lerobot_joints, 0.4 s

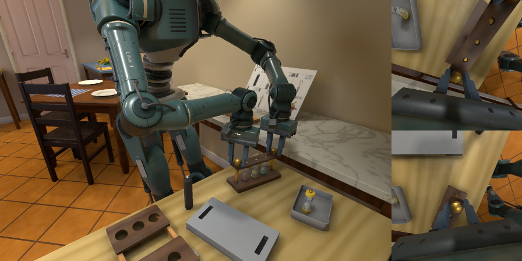R joints 32 25 -65 99 -141 93 147, 365 -89 104, -1 -2 -100, -100 -7 1, 33. L joints 61 16 -94 75 -115 72 -41, 454 45 103, 0 0 -100, -96 28 0, 30. Torso joints 464. Base. Camera 550 -672 483, -46 79 -41, 86 51 -1
{"right_j1.pos": 32.4, "right_j2.pos": 25.0, "right_j3.pos": -65.0, "right_j4.pos": 99.3, "right_j5.pos": -140.6, "right_j6.pos": 92.8, "right_j7.pos": 147.4, "right_grip.pos": 30, "left_j1.pos": 61.4, "left_j2.pos": 15.6, "left_j3.pos": -94.4, "left_j4.pos": 75.4, "left_j5.pos": -114.9, "left_j6.pos": 72.1, "left_j7.pos": -41.2, "left_grip.pos": 27, "t1.pos": 463.9, "forward.pos": 0.0, "left.pos": 0.0, "turn_left.pos": 0.0}

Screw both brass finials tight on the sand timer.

{"right_j1.pos": 36.9, "right_j2.pos": 27.0, "right_j3.pos": -71.1, "right_j4.pos": 99.9, "right_j5.pos": -137.3, "right_j6.pos": 89.3, "right_j7.pos": 123.9, "right_grip.pos": 34, "left_j1.pos": 59.3, "left_j2.pos": 15.4, "left_j3.pos": -91.0, "left_j4.pos": 74.8, "left_j5.pos": -117.0, "left_j6.pos": 74.4, "left_j7.pos": -15.3, "left_grip.pos": 34, "t1.pos": 463.9, "forward.pos": 0.0, "left.pos": 0.0, "turn_left.pos": 0.0}
